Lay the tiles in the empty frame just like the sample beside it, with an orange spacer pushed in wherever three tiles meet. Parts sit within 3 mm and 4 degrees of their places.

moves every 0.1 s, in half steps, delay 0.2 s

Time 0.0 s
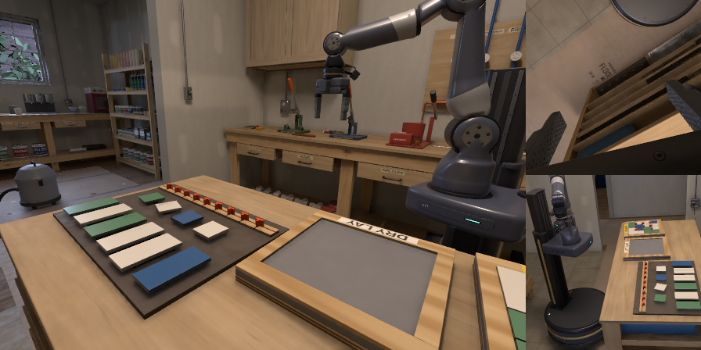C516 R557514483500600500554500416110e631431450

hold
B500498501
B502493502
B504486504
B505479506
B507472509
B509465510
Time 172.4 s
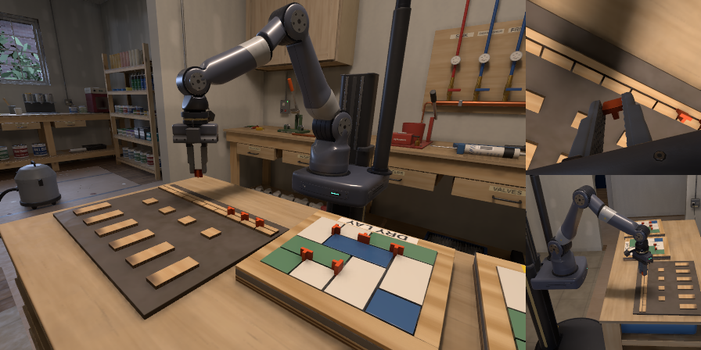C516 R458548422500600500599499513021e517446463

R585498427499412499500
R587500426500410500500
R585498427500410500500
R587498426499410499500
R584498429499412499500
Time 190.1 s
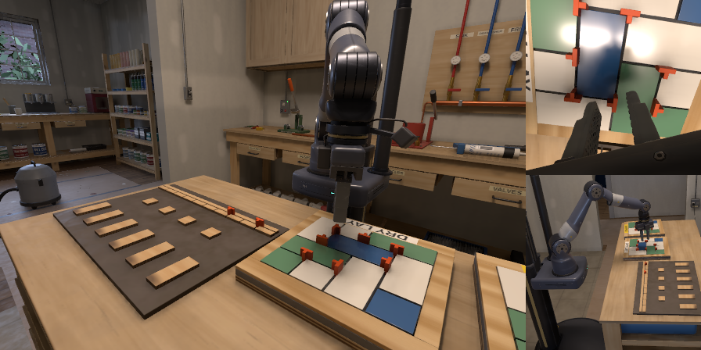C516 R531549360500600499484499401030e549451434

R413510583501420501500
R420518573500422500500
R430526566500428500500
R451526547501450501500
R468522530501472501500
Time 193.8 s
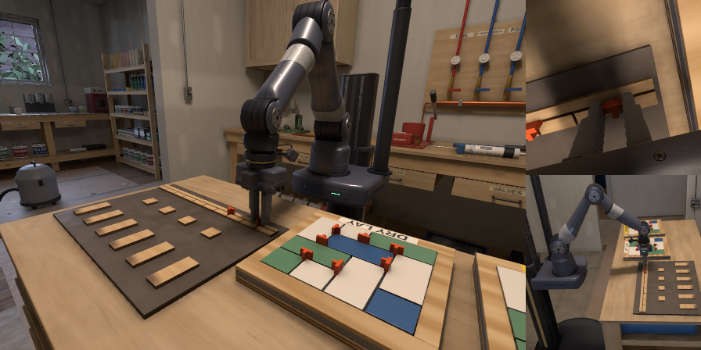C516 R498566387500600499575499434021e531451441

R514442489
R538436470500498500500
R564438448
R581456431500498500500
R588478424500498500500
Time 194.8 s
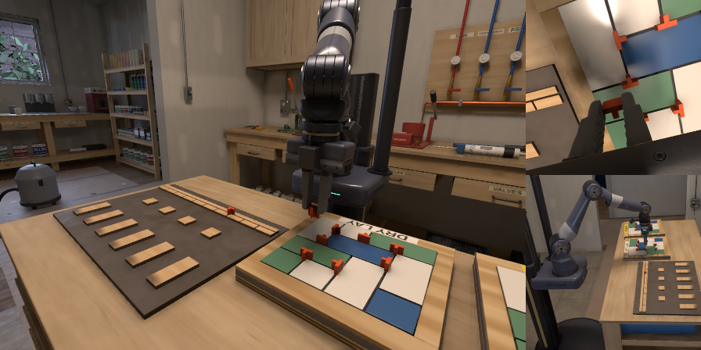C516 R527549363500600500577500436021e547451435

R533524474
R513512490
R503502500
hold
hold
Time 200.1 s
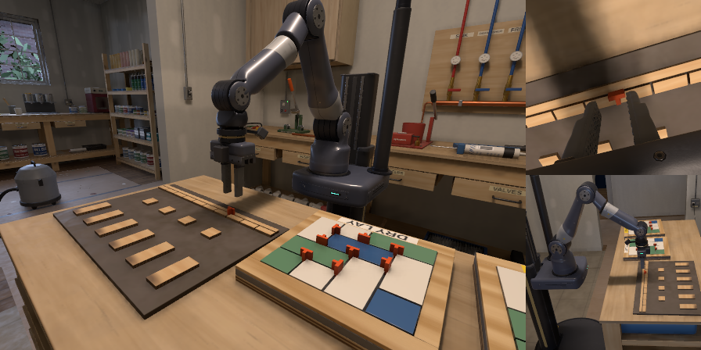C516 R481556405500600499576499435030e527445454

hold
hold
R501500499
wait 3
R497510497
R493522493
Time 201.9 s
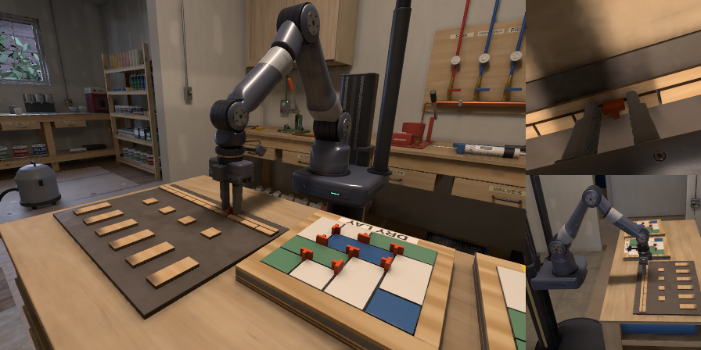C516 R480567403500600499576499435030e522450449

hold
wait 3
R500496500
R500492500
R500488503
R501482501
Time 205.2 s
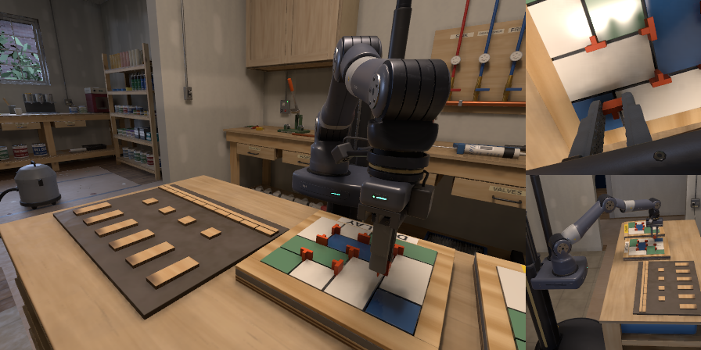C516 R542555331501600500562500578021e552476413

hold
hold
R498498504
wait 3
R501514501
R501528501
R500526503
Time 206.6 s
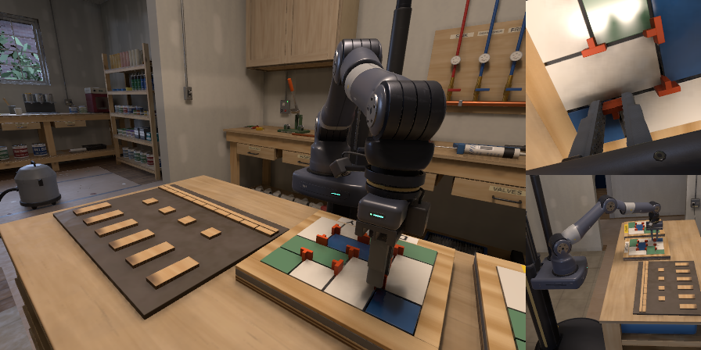C516 R542561331500600500562500578021e552478412

hold
R500500503
R500502503
R500504503
R500504503
hold
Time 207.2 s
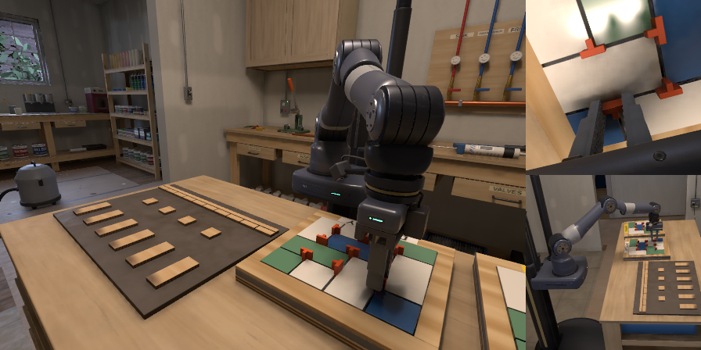C516 R542562331500600500562500578021e552478412

hold
R500502503500500500510
R500502503500500500509
hold
hold
hold
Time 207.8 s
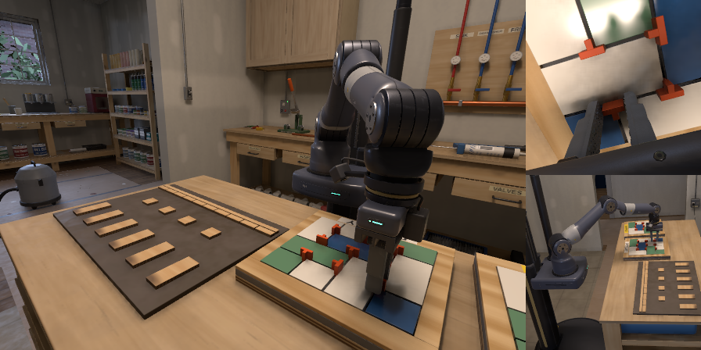C516 R542564331500600500562500578030e552479411

R499496501
hold
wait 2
R500484503
R501466504
R503450506
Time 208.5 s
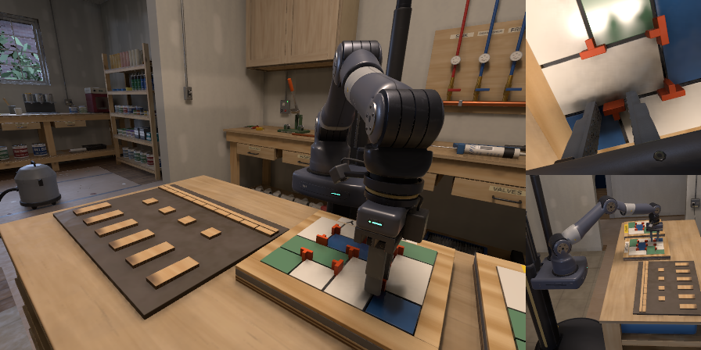C516 R541563331500600500562500578030e552479411

R505438509500502500540
R511422520500516500540
R519406534500534500540
R531404550500558500540
R539410562500578500540
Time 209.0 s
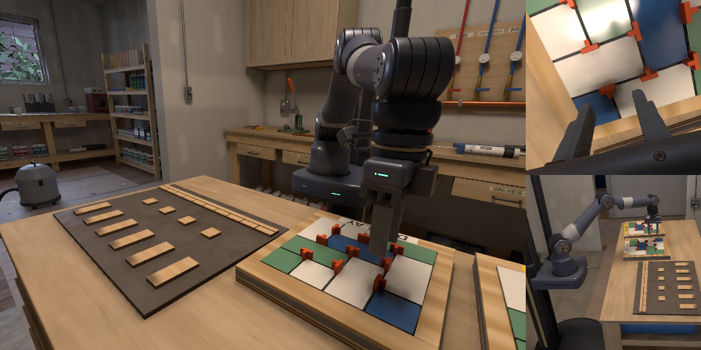C516 R543547334500600500569500573047e553471415

R543420572500588500540
R547426579500592500540
R549434580501590499532
R549436580501588499500
R545442576500586500500
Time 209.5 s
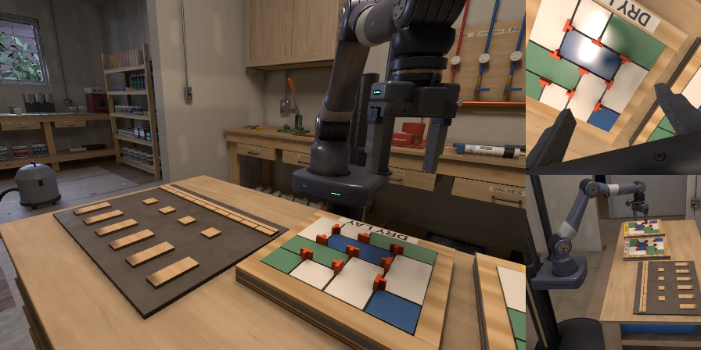C516 R555524352500600499600500504092e559450434

R541448566500580500500
R530462549501558499500
R518476533501534499500
R508488517501514499500
R503494506500504500500
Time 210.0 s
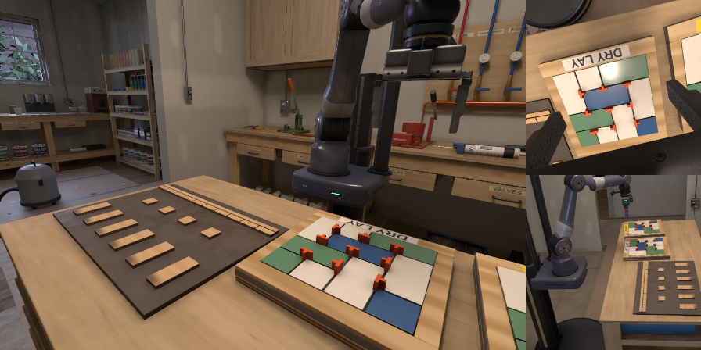C516 R566511369500600500580500440110e563438452

hold
hold
hold
hold
hold
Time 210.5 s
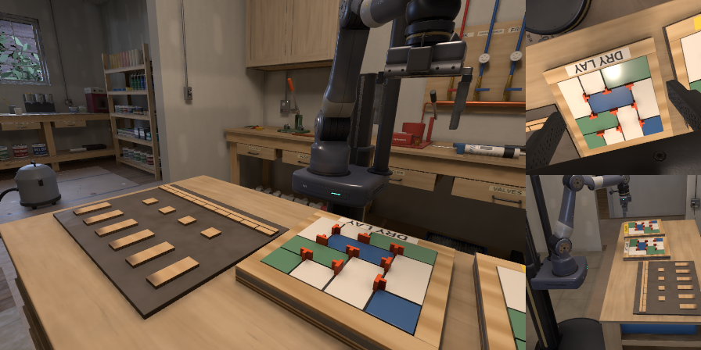C516 R567510370500600500577500437110e564437454

hold
hold
hold
hold
hold
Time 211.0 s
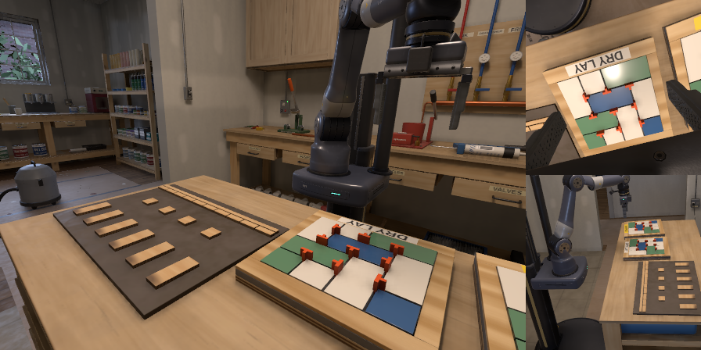C516 R567510370500600500578500437110e564437454

done
